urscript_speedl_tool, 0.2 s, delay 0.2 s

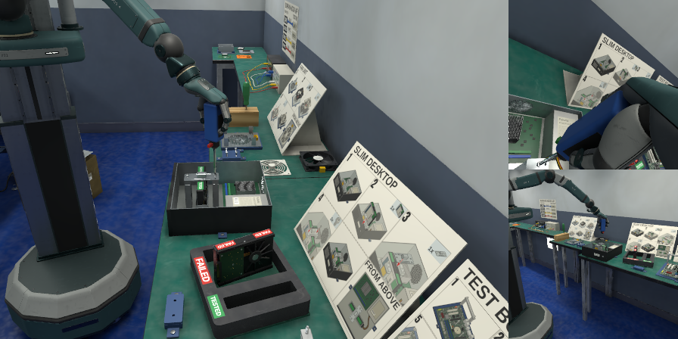R -96 401 998, 6 100 -3, 90 -7 -44, 35, tips 15 17 124, 20 67 126, 4 67 126. Base. Camera 661, 1 47 88, 100 -2 0

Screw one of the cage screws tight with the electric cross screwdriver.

speedl(in_tool([0.001, -0.002, 0.031, 0.00, 0.00, 0.00]), a=5)
rq_move(201)
set_thumb([0.000, 0.000, 0.000])
set_index([0.000, 0.000, 0.000])
set_middle([0.000, 0.000, 0.000])
set_base([0.000, 0.000, 0.00])
